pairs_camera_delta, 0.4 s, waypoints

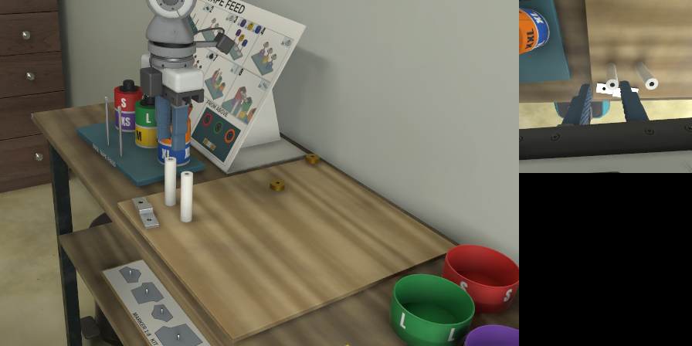R -139 -56 928, -8 89 45, 60 40 -69, 36. Camera 1319, 7 -89 -45

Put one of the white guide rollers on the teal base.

position x=+1 y=+6 z=-9 rotation rx=-0.4 ry=-0.4 rz=-0.1
